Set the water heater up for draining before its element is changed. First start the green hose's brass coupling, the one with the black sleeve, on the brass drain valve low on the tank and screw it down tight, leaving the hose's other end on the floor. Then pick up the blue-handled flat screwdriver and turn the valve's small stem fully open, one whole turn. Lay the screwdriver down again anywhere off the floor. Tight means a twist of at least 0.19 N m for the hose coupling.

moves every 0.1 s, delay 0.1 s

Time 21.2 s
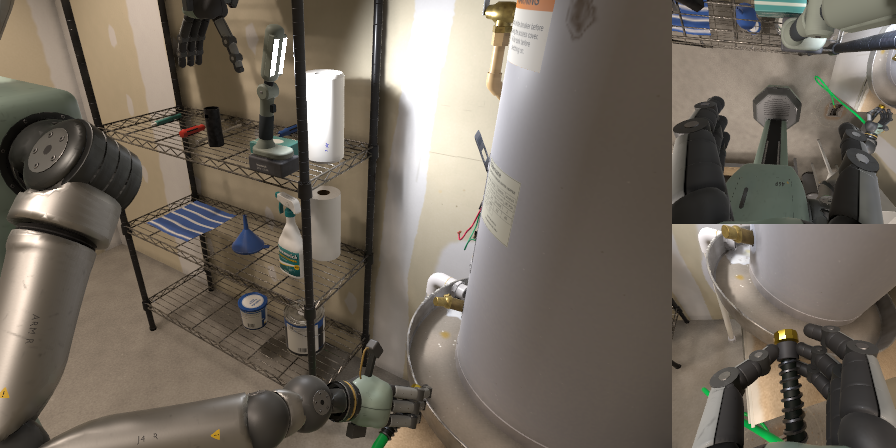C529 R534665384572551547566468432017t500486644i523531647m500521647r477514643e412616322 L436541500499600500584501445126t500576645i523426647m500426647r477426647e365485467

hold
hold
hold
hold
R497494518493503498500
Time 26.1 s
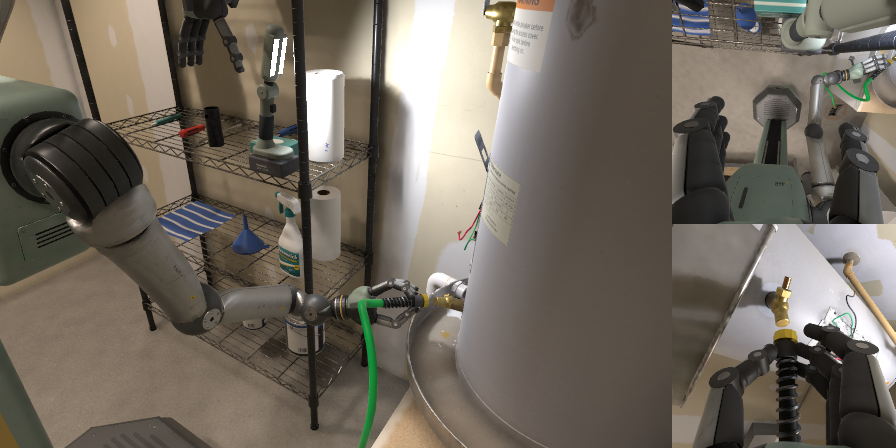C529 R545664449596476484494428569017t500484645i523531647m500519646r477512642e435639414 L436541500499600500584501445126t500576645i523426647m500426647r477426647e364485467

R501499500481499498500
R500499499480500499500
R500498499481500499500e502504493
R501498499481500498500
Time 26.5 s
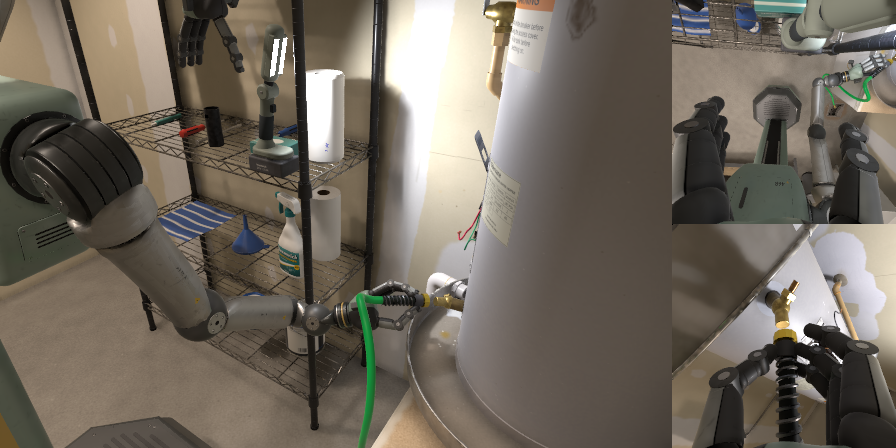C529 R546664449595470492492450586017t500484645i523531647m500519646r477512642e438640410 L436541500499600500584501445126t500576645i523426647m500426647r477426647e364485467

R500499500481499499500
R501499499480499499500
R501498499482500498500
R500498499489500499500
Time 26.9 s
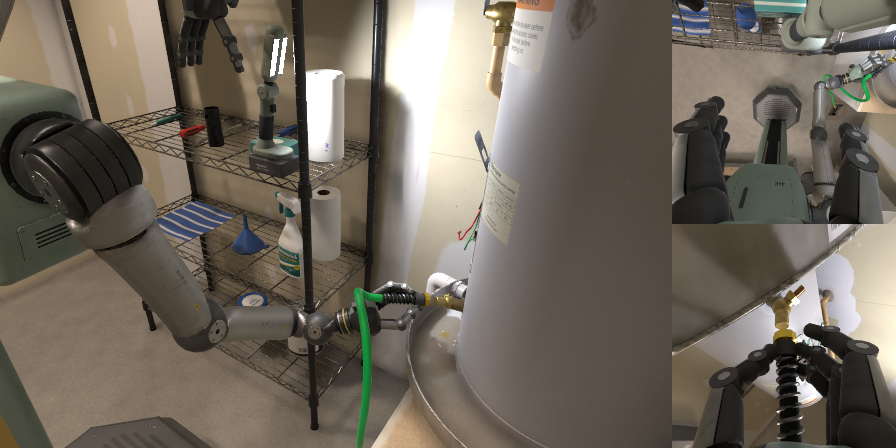C529 R547664448594466501490475596017t500484645i523531647m500519647r477512641e439641405 L436541500499600500584501445126t500576645i523426647m500426647r477426647e364485467

hold
hold
hold
hold
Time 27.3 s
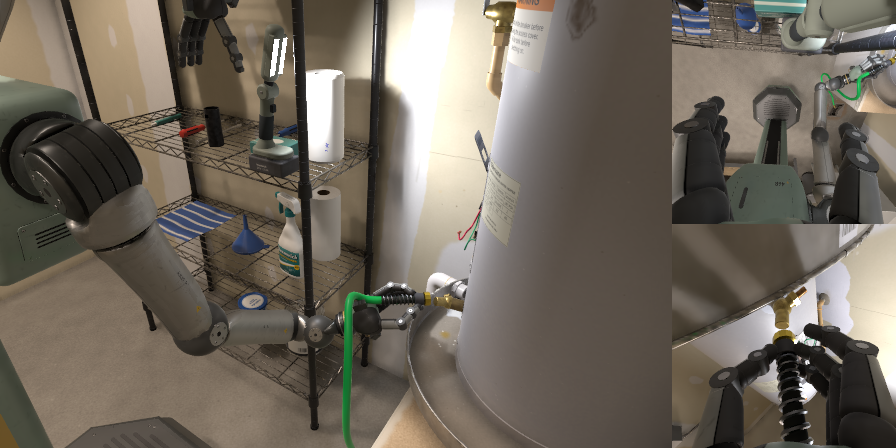C529 R547664448594466503490481598017t500484645i523531647m500519646r477511641e440641403 L436541500499600500584501445126t500576645i523426647m500426647r477426647e364485467

hold
hold
hold
hold
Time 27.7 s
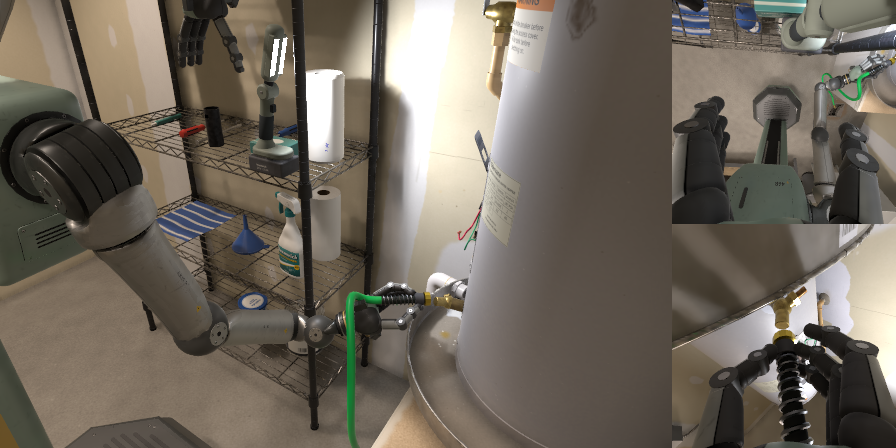C529 R547664448594466503490481598017t500484645i523531647m500519646r477511641e440641403 L436541500499600500584501445126t500576645i523426647m500426647r477426647e364485467

hold
hold
hold
hold
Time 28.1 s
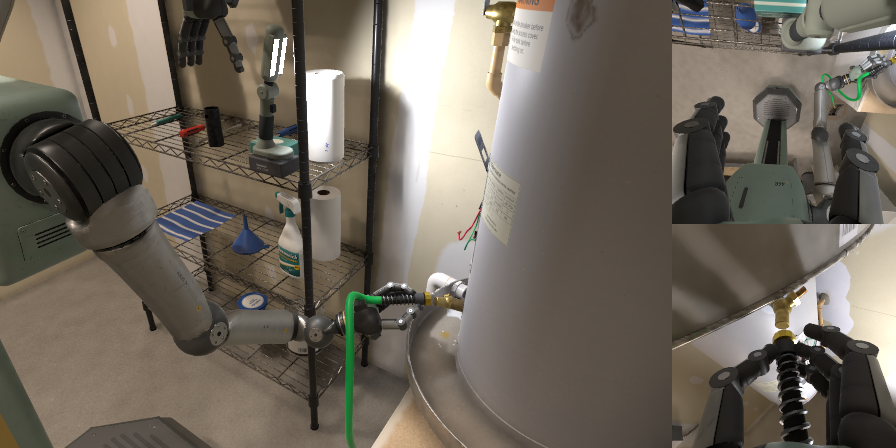C529 R547664448594466503490481598017t500484645i523531647m500519646r477511641e440641403 L436541500499600500584501445126t500576645i523426647m500426647r477426647e364485467

hold
hold
R501500499498498501500
R503501499497497501500
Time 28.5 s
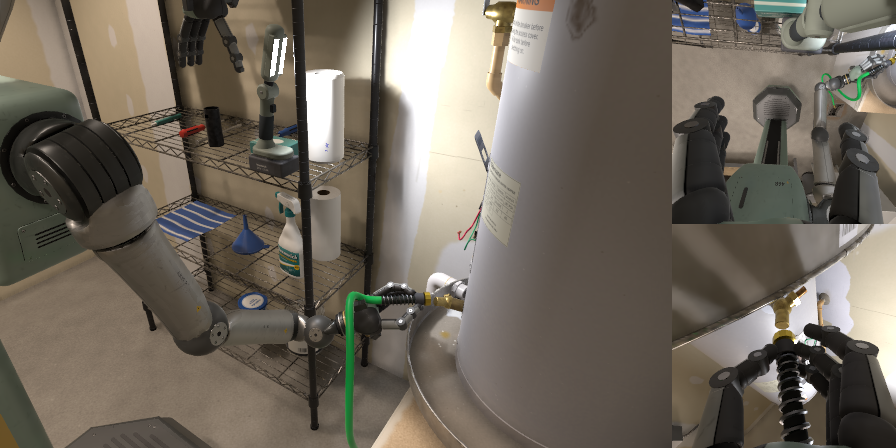C529 R547664449594466503489481598017t500484645i523531647m500519646r477511641e440641403 L436541500499600500584501445126t500576645i523426647m500426647r477426647e364485467

R503501498497496501500
R502502499497495502500
R502502498497495502500
R503501498497496501500
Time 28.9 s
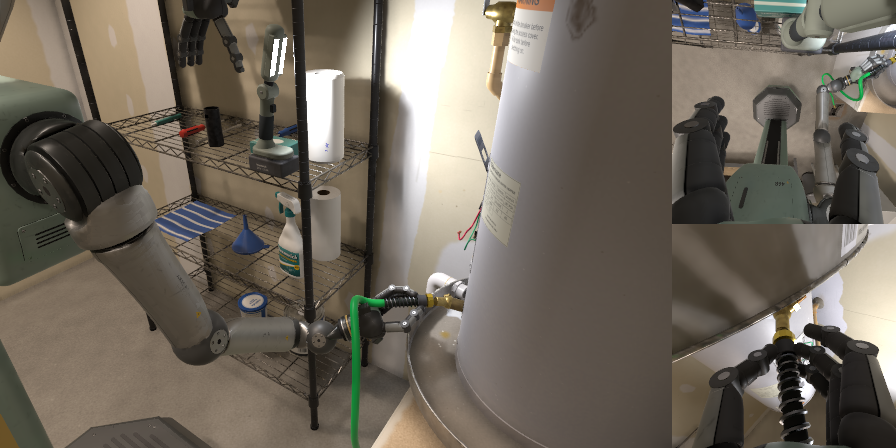C529 R548665448594467511483484597017t500484645i523531647m500519646r477511641e441642398 L436541500499600500584501445126t500576645i523426647m500426647r477426647e364485467

hold
R500499500
R499499501499499501500
hold
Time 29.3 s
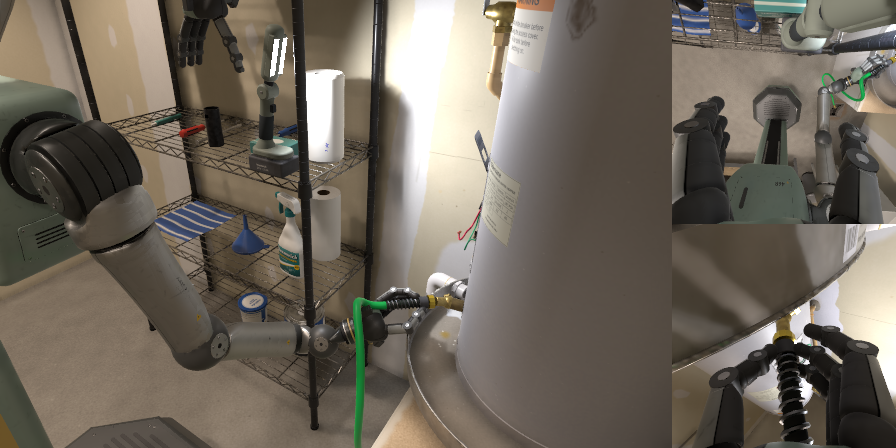C529 R549666448594467513481485597017t500484645i523531647m500519646r477511641e442642395 L436541500499600500584501445126t500576645i523426647m500426647r477426647e364485467

hold
hold
hold
hold
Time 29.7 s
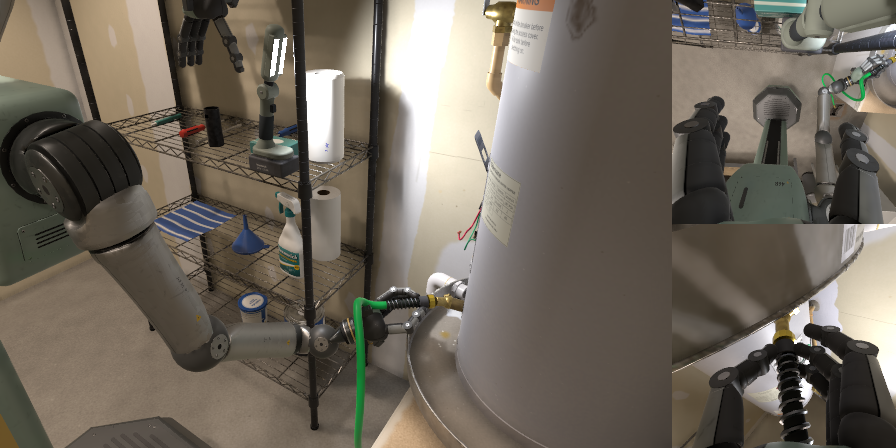C529 R549666448594468514480485597017t500484645i523531647m500519646r477511641e442642394 L436541500499600500584501445126t500576645i523426647m500426647r477426647e364485467

hold
R500498499
R501498499
R502498499
R502499500
R502499500
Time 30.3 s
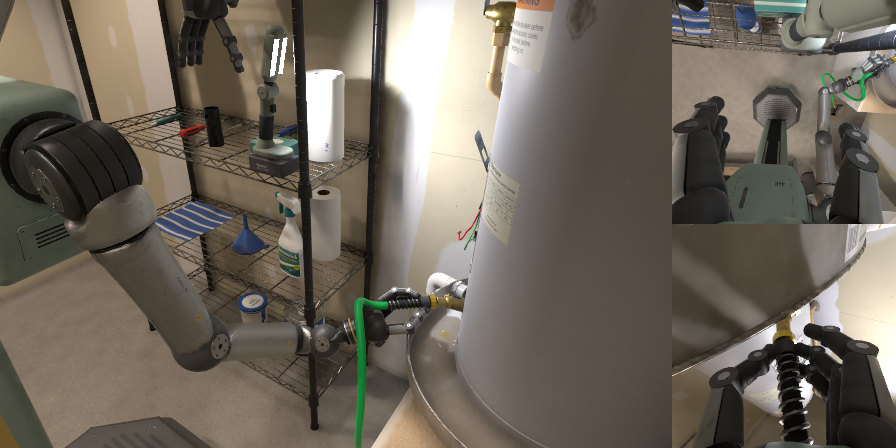C529 R550666448594468514480485597017t500484645i523531647m500519646r477511641e442642394 L436541500499600500584501445126t500576645i523426647m500426647r477426647e364485467

R501498500
R501498500
R501498500
hold
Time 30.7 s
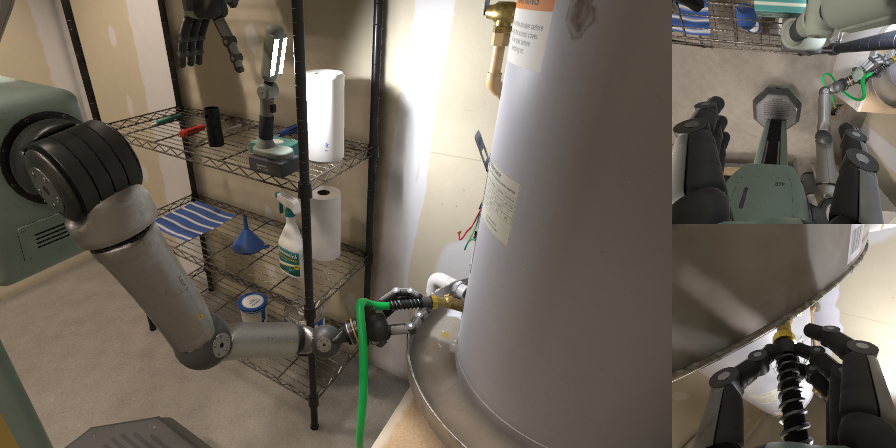C529 R551666448594467514480485597017t500484645i523531647m500519646r477511641e443642395 L436541500499600500584501445126t500576645i523426647m500426647r477426647e364485467

R501498500
hold
R500499500
R499498500
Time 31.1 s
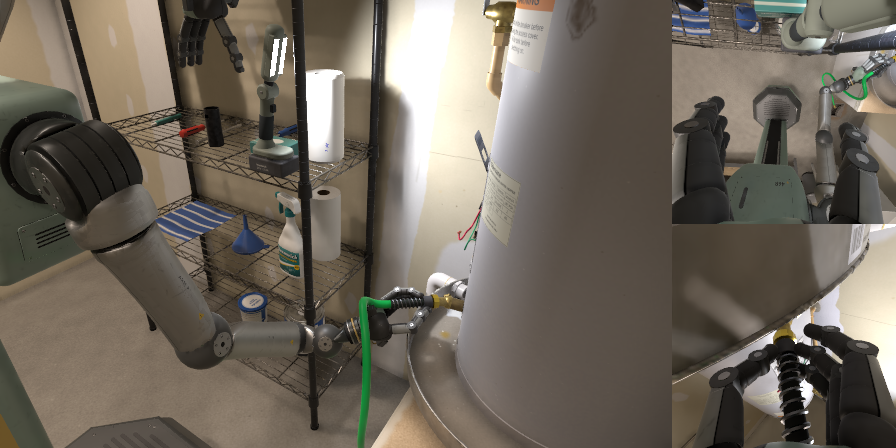C529 R551666448594468514480485597016t500485644i523531647m500519647r477511642e443641395 L436541500499600500584501445126t500576645i523426647m500426647r477426647e364485467

hold
hold
hold
hold
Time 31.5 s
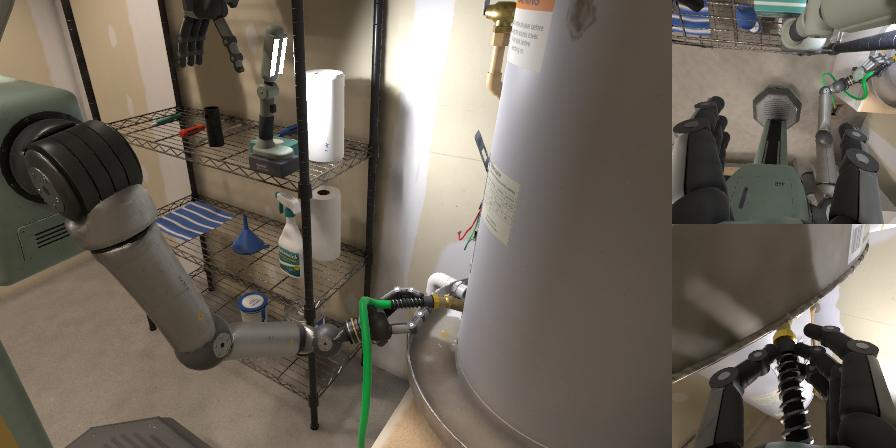C529 R551666448594468514480485597016t500485644i523531647m500519647r477511642e443642395 L436541500499600500584501445126t500576645i523426647m500426647r477426647e364485467

hold
R499499500
R500499500
R501499500
